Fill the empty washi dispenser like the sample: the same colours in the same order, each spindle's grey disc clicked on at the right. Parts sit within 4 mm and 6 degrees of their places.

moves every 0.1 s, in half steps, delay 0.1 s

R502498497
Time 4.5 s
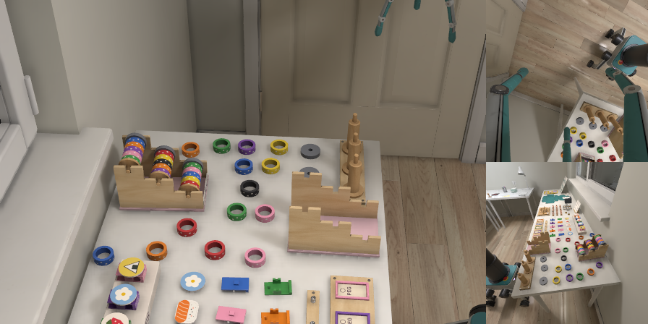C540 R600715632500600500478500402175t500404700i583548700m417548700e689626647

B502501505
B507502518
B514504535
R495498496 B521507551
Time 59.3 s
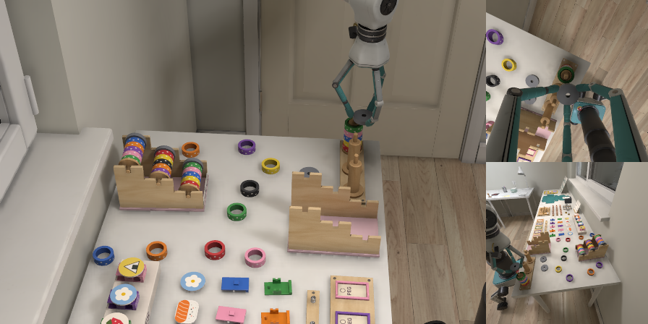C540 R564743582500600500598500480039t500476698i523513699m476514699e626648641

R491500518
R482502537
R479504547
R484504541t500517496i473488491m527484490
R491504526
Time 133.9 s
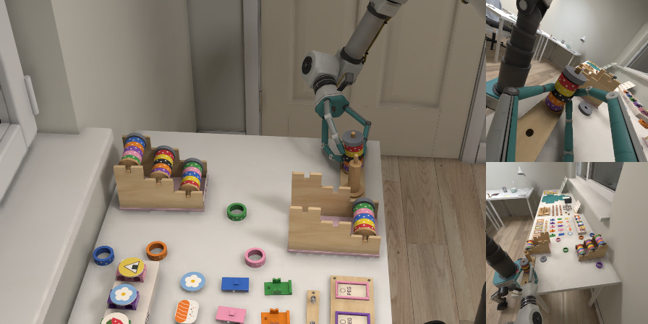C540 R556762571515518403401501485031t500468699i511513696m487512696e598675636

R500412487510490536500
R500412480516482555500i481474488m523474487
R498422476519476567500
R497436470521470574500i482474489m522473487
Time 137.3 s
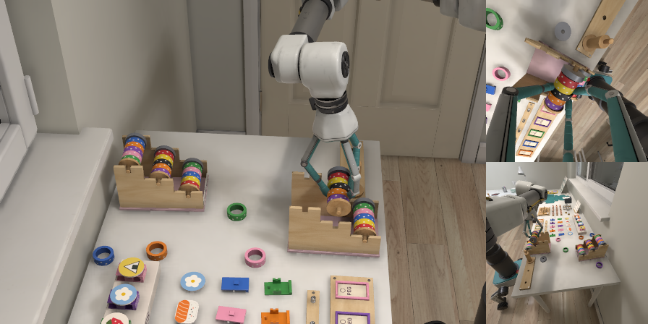C540 R547745520517598493597482487031t500466699i513510697m489511697e556669611

R494502495507498500500
R498508496e492496491
R501514498504500501500
R502516497
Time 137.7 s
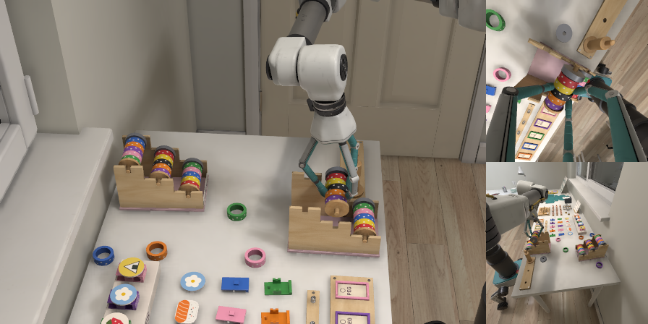C540 R546745520517598496598482487031t500466699i513510697m489511697e554668608

R502514497500500500500
R502512497497500500500
R503510500489500501500
R502512504483500502500
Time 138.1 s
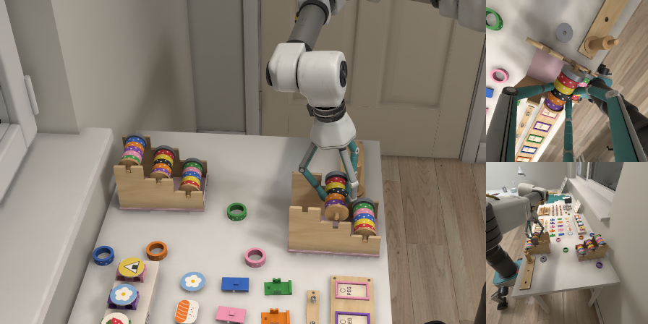C540 R546748520517598496598482487031t500466699i513510697m489511697e554669608

R502516507480500503500
R504520508483500502500
R504520505489500501500
R502518504
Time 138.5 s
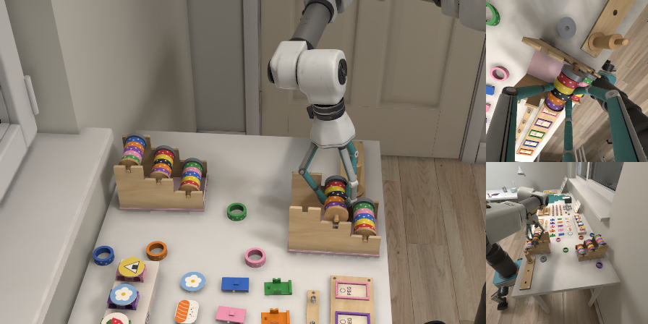C540 R546751520516598487598482489031t500466699i513510697m489511697e559671614

R502516501
R501514498
R501512498
R502508497
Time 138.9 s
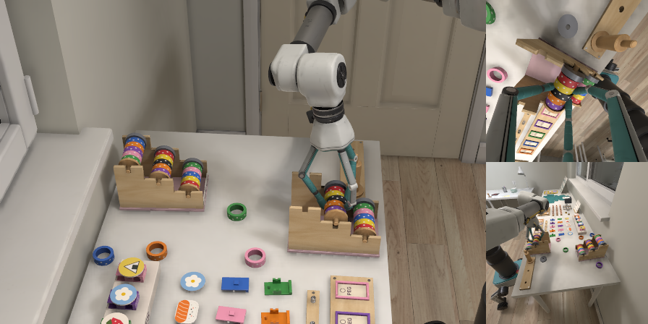C540 R546754521516598485598482489031t500466699i513510697m489511697e561672615

hold
Rt500541486m510471490
hold
hold
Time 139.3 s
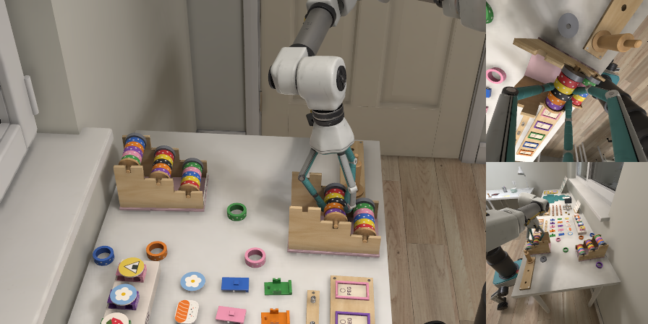C540 R546756521516598485598482489031t500466699i513510697m489511697e561673615

hold
hold
hold
hold
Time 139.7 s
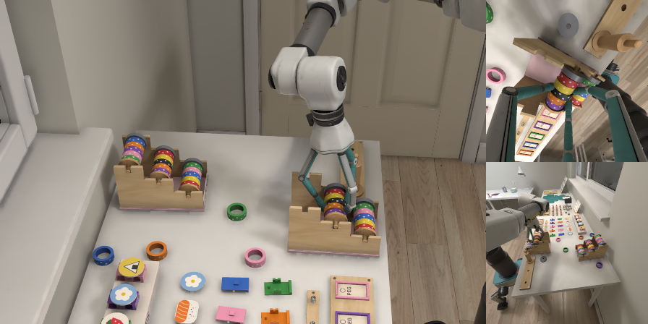C540 R546756521516598485598482489031t500466699i513510697m489511697e561673615

hold
hold
hold
hold
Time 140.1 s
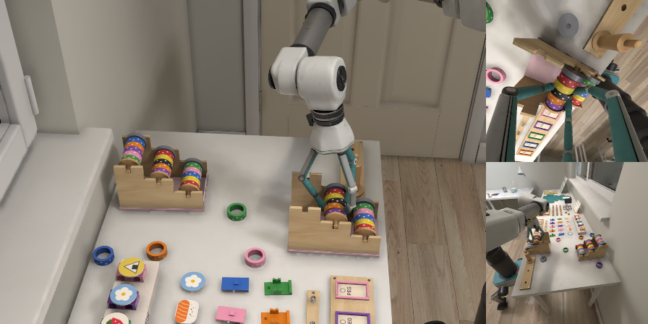C540 R546756521516598485598482489031t500466699i513510697m489511697e561673615

hold
hold
hold
hold
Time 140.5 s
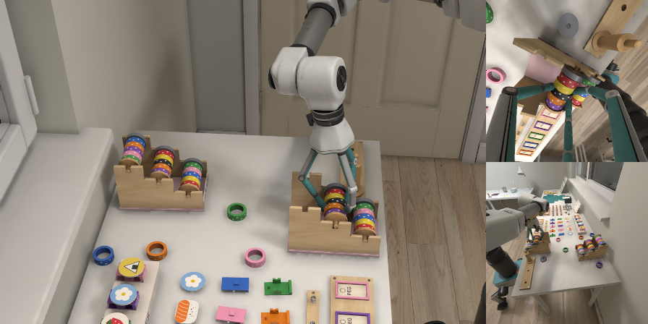C540 R546756521516598485598482489031t500466699i513510697m489511697e561673615

hold
hold
hold
hold
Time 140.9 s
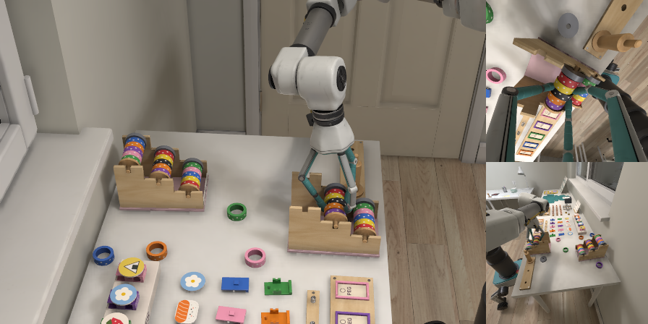C540 R546756521516598485598482489031t500466699i513510697m489511697e561673615

hold
hold
hold
Rm510472491
